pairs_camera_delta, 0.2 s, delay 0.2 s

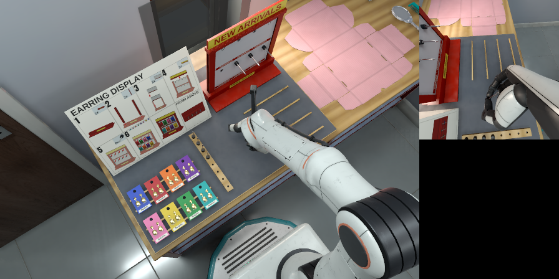R 101 -37 1083, -55 0 83, 83 7 55, 0, tips 24 49 154, 28 77 157, 9 64 89, -15 61 80, -31 59 73. Base. Camera 1096, 0 -36 -93

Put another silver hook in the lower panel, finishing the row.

position x=+4 y=-61 z=-2 rotation rx=+3.3 ry=-10.6 rz=+16.8 grip=-1 thumb thumb_x=+3 thumb_y=+20 thumb_z=-10 index index_x=+2 index_y=-18 index_z=-12 middle middle_x=+0 middle_y=-1 middle_z=+1 ring ring_x=+0 ring_y=+0 ring_z=+0 little little_x=+1 little_y=+0 little_z=+0 | base forward=+0 left=+0 turn_left=+0.0
